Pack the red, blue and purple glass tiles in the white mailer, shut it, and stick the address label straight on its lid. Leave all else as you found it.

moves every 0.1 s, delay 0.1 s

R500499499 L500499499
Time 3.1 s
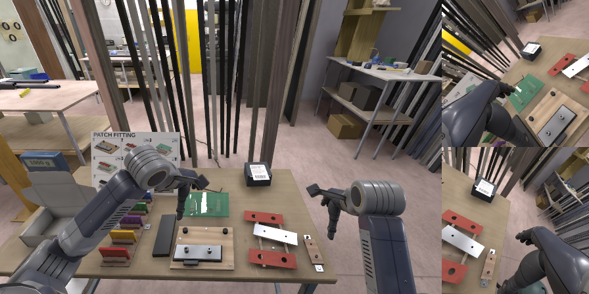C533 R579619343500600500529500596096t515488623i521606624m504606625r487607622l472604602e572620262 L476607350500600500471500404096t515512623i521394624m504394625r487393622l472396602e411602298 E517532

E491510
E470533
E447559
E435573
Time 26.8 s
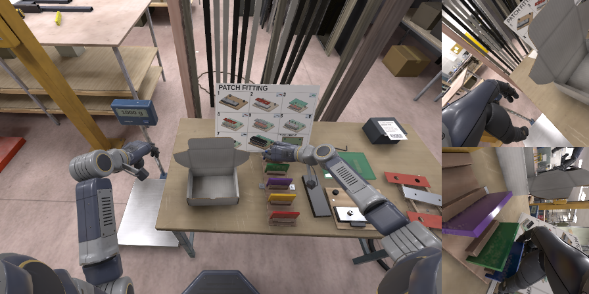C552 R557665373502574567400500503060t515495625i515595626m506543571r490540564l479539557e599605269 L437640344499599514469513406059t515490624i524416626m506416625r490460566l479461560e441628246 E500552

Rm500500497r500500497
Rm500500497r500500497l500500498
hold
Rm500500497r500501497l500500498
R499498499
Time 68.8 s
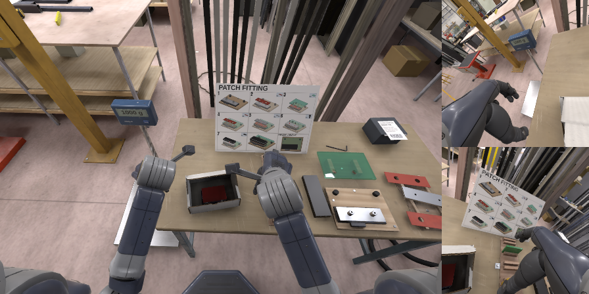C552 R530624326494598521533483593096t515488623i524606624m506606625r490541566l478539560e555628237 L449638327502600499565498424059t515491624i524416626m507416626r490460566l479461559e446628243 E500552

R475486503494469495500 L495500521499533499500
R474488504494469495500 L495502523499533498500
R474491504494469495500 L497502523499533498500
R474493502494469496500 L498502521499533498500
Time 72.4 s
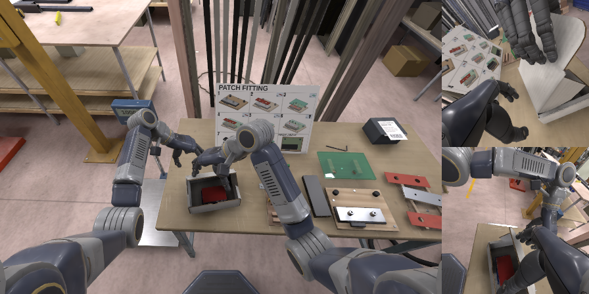C552 R492632323499598480412509547096t515488623i521606624m504606625r488607621l472605602e552622271 L469654354503599486403499474059t515491624i524416626m507416626r490460566l479461559e440616283 E500552

R503517485 L515511496
R504518483 L518513496
R504517484i499500500 L519513496
R503516486499500499500 L521511498
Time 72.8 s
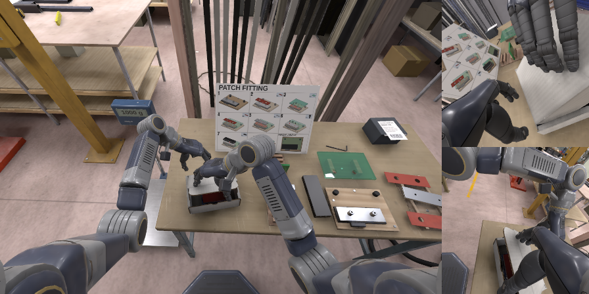C552 R493640317498598480412508547096t515488623i522607624m504606625r488607621l472605602e553625262 L476659353503599486403499474059t515491624i524416626m507416626r490460566l479461559e442617281 E500552

R502515489498500499500 L524509500
R501514491498500500500i500498501 L526509501
R501512492498500500500 L524508501
R501508495500500500500 L518504499
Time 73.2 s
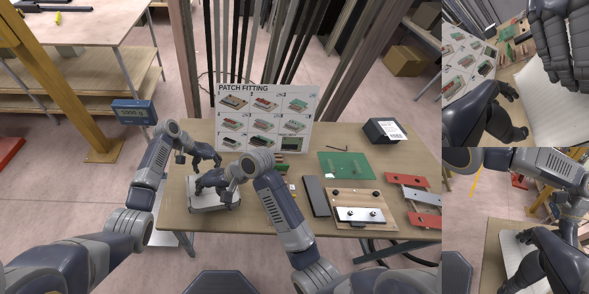C552 R494646313498597478412509547096t515488623i521606624m504606625r488607621l472605602e553627255 L487664353502599486403499475059t515491624i524416626m507416626r490460566l479461559e446617281 E500552

R500505499502500500500 L512501498
R499503502503500500500 L509500497
R499503503503500501500i500501500 L507499498
R501502502504501507500 L505499498i500499500
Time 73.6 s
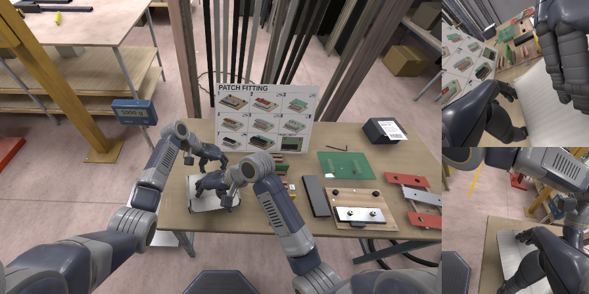C552 R493648313498598480412507548096t516487623i521605624m504606625r488607621l472605602e554627253 L492664353503599486403499474059t515491624i524417626m507416626r490460566l479461559e448616282 E500552

R504500501506503513500 Li500498500
R505499501507505516500t497503501 Li500497499
R505499502506505516500t496503501
R505499504505504513500t495504501
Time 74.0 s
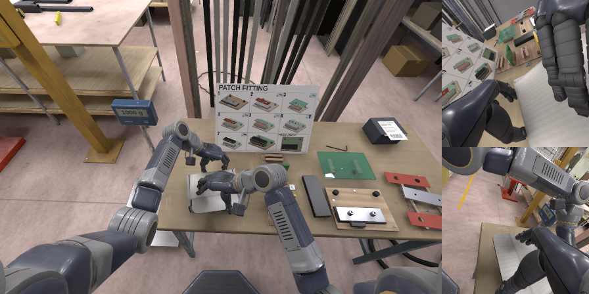C552 R494648314478597489416487552096t518485622i521605625m504606625r488607621l472605602e554628243 L493664353503599486403499474059t514490624i523417625m507416626r490460566l479461559e448616282 E500552

R503500507505502511500t494505501 L500500499500500500500t502501500i501497500
R502501508504501510500t493506502
R502501509504501509500t491508502 Lt503501500i502497500
R501501511504501507500t490510503
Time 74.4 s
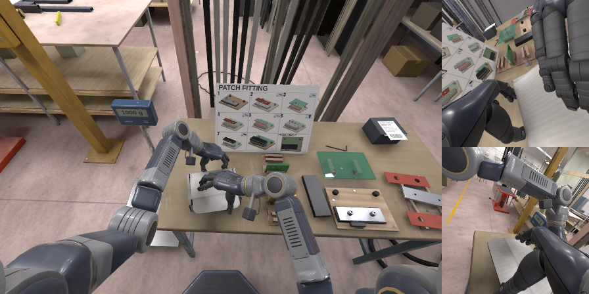C552 R495648317463593495421472554096t521481621i521605625m504606625r488607621l472605602e553628236 L493664354502599487403499474059t513490624i522416625m507416626r490460566l479461559e448616282 E500552

R501503512503501505500t487514504 Lt504502500i503498500
R500504513503501504500t486517505 Li504498501
R500504514504500504500t483519506 Lt506503501i504498501
R499502515505499501500t482522507 Lt507503501
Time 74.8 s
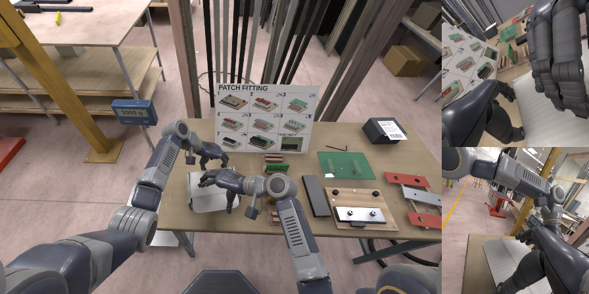C552 R494650320457590497424466555096t527477619i521605625m504606625r488607621l472605602e553628235 L492664355502599488404499473058t511489624i521416625m507416626r490460566l479461559e448616282 E500552

R497501515506499498500t480524507 Lt509503500i505498500
R496501512506498496500t481522504 Lt508503500i505498500
R496502508505498496500t488514501 Lt506503500i504498500
R496503507504498495500t491509500
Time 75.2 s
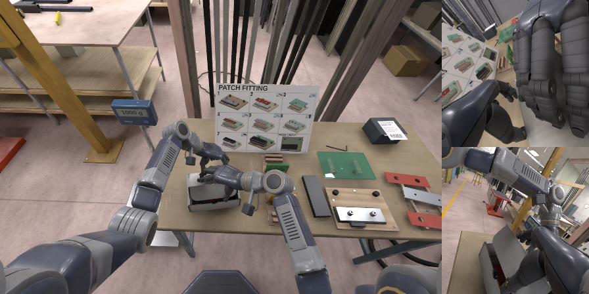C552 R493651325460591503423464553096t510496625i521607624m504606625r488607621l472605602e553628239 L493664353503599487403499474060t515491624i525416626m507416626r490460566l479461559e448616282 E500552

R496505506504498493500t495504500i500498501 Lt506502500i501498500
R496506506504499492500t497500500i500497501
R496507505503499491500t499498500i500496502
R496507502502499489500t501497499i500495502 Lt505502500i499498500
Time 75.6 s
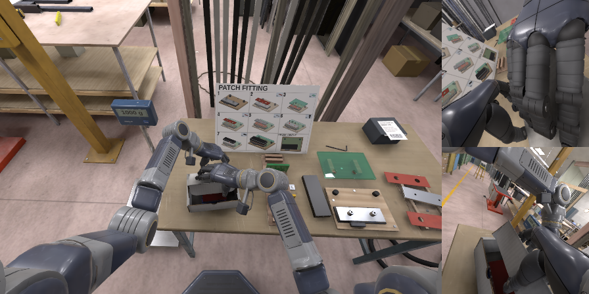C552 R492653328467594508419468550096t507497625i521609623m504606625r488607621l472605602e554628241 L493664353503599487403499474060t516491624i526416626m507416626r490460566l479461559e448616282 E500552

R495507499503498487500t502496499i500494502
R495508495504498486500t502496499i500493503
R496508494505499485500t501496499 Li499500499
R497506496505501486500t500497499i499494502
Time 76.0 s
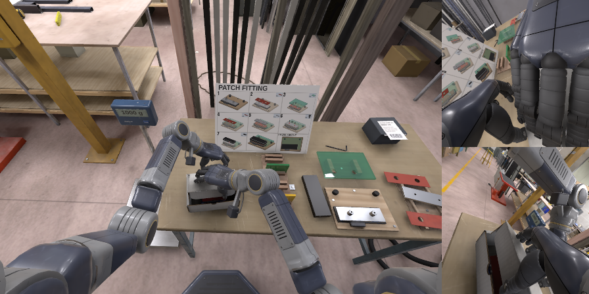C552 R491655327483598513414478547096t513491624i521607624m504606625r488607621l472605602e554628243 L493664353502599487403499475062t515492624i525414626m507416626r490460566l479461559e448616282 E500552

R498505497505502487500 Li499501500
R499505497504503488500t497500500 Lt505500500
R500506498504504489500i500498501
R500507498504504487500 Lt505500500
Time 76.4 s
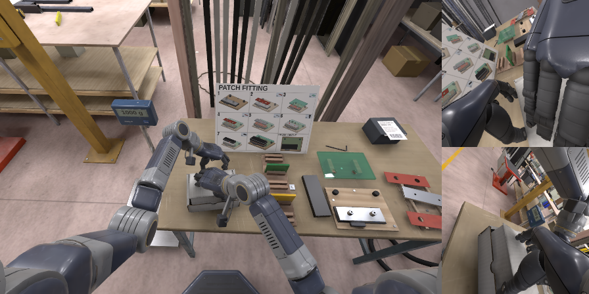C552 R491656326498598521413488549096t516486622i521603625m504606625r488607621l472605602e554628241 L493664353503599487403499475061t515492624i524415625m507416626r490460566l479461559e448616282 E500552

R500507498504504485500i499500500
R501507499504505485500 Lt505500501
R501506499504505486500t498502500i497500500
R501504499502503491500t501501500
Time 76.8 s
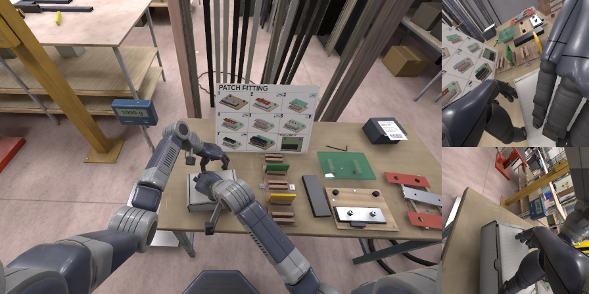C552 R491659325520594528416502554096t512488623i522605625m504606625r488607621l472605602e555628243 L493664353503599487403499475060t516491625i524415626m507416626r490460566l479461559e448616282 E500552

R502502500500502496500t502500500 Lt504500500
Rt502499500
R502501500
Ri499499500
R501499500t500509501i500495501m500496500r500495500l500497502 Lt504504500i500497500m500497500
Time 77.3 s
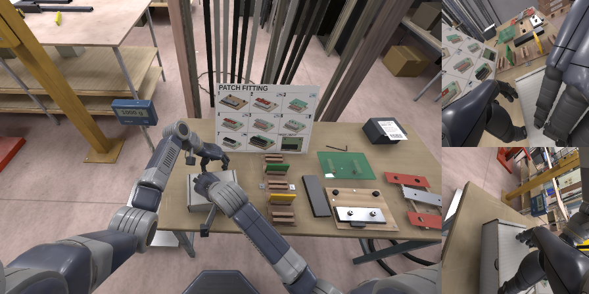C552 R491659325523593528416504554096t515488623i520606624m504606625r488607621l472605602e555628244 L493664353503599487403499475059t516490625i524415626m507416626r490460566l479461559e448616282 E500552

R502491499t500517501i501488501m500488500r500488500l501491505 L499498501t503505500
R503480497i501489500r500488500 L499496504t502506500
R507470496t500513500m500488500r500488500l501491504 L498494506
R516466496501501500500t500513500i500492499m500488500r500488500l500491503 L497493505t497496500i500504500m499504500
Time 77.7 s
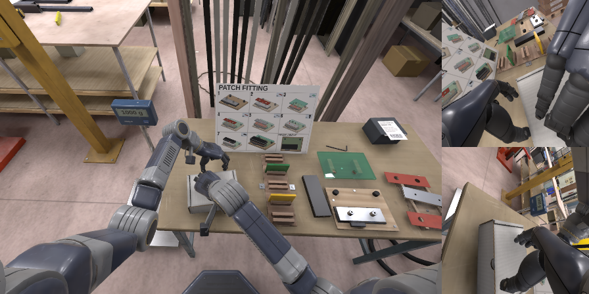C552 R492655324523593528417505555078t515502624i521593626m504597625r488597621l472598606e554628245 L493664354503599486403499474066t519494625i524413626m507413626r490460566l479461559e448616283 E500552

R534471500505505505500t500515500i500488500m500488500r500488500l500491502 L493487502t497489500i500511500m499512500
R550479504509510510500t500515500i500487500m500488500r500488500l500489501 L487480499i500511500m500512500
R560484507511512511500t500511500i500488500m500488500r500488500l500486501 L480470496t499490500i500512500m500513500
R564487508511513512500t500508500i500488500m500488500r500488500l500487500 L475464492500499500500t499490500i500513500m500513500
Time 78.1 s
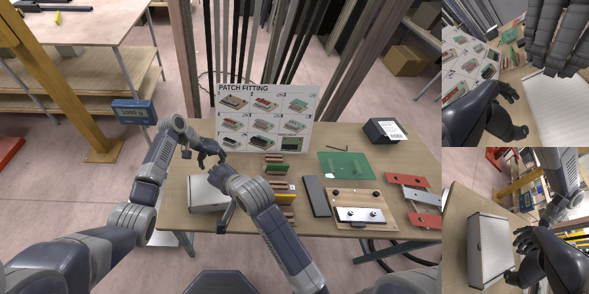C552 R506642325518593533421494561049t515518624i521582625m504583625r488582622l473586609e555628234 L489658355503599486403499474050t516487625i524421626m506422626r490460566l479461559e447615284 E500552

R565489509512513512500t500501500i500489500m500488500r500489500l500488500 L472467488501494501500t499490500i500512500m500506500
R565489509512513512500t500501500i500495500m500495500r500495500l500496500 L473475484501488502500t500490500i500506500m500506500
R565489509512513512500t500498500i499500500m500499500r500496500l500496500 L476481480501482502500t500496499i499503499m500504499
R565491510512512512500t501510498i500496499m500498499 L477486478502477502500t501485495i499509497m500511496r500500498l500500498
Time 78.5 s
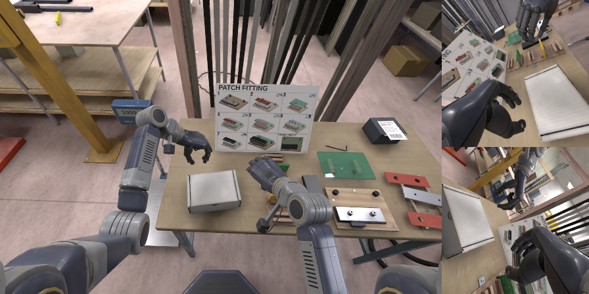C552 R534637330509588546438469572030t515524624i521569625m504569626r488569622l472571609e551623216 L478644351503599488406498465027t515476625i524435626m506433626r490460566l479461559e443618279 E500552

R565495511511512512500t500502500i500498500m500498500l500498500e487502507 L477489476502475502500t500497499i500502499m500502499r500499500l500501500
R565499512511512511500t501508498i500495499m500497499e489506517 L477489475502475502500t501487497i499506499m500505498r500500498l500500499
R564504513510510509500t502517495i500490498m500494498 L477489475502475503500t499505502i500496502m500495502r500500501l500500501
R562508514508509508500t500503500i500499500m500499500 L478490476503475503500t500498500i500501500m500501500r500501500
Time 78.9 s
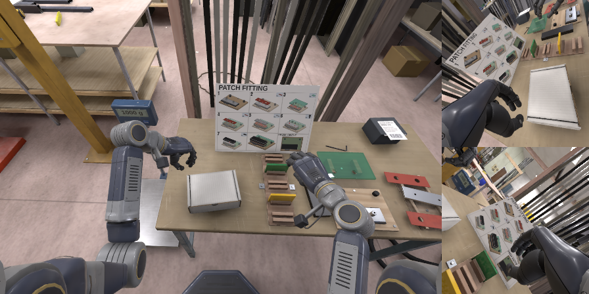C552 R563634336504580559460447574024t515529624i521567625m504568625r488568622l472570609e545624218 L467639341504600493426498433013t515467623i523439624m506439624r490460565l478461559e444625263 E500552

R562512515507508508500t499493502i500503501m500501501 L478490476503475503500t499506502i501496501m500496501r500500501
R561515516507508508500 L477490475502476502500
R561515516508508508500 L478490476502477502500m500497501
R561515516508508507500 L481491478502479502500
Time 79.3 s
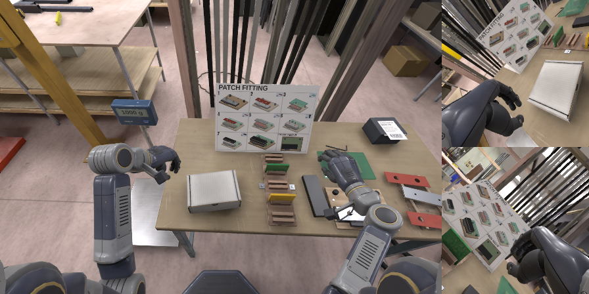C552 R591639343502573568477434571023t515529624i521566625m504567625r488568622l472570609e547628235 L457634330502600498457499410017t515469624i524437625m506437625r490460566l478461559e446628247 E500552

R561516515507508507500 L489494486501487502500
R559516515506508508500 L496498495
R552514514506508507500
R542511511505506505500
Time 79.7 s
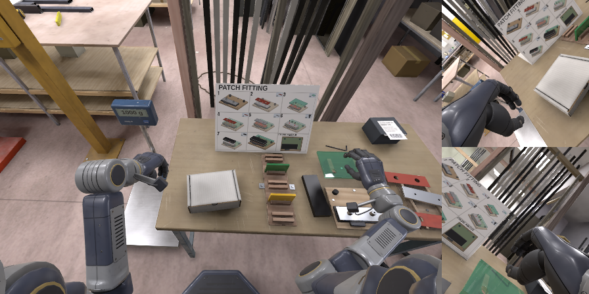C552 R618646351502565576493424565026t515526624i521567625m504567625r488568622l472570609e557626257 L451632325500600500476500403019t515470624i524436625m506435625r490460566l478461559e447628240 E500552

R523506505502503503500
R506501500
hold
hold
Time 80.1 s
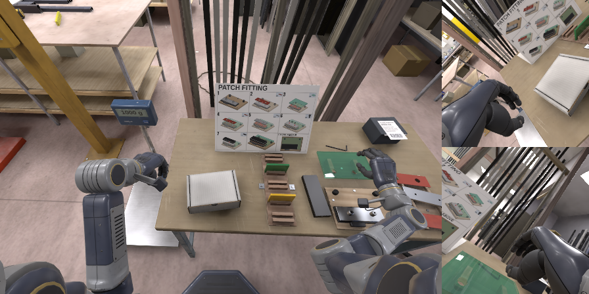C552 R630649354503561579501421561026t515526624i521567625m504567625r488568622l472570609e565623265 L451632324499600500476500403019t515470624i524436625m506435625r490460566l478461559e447628239 E500552

hold
R499500500
B500497500
B501490501
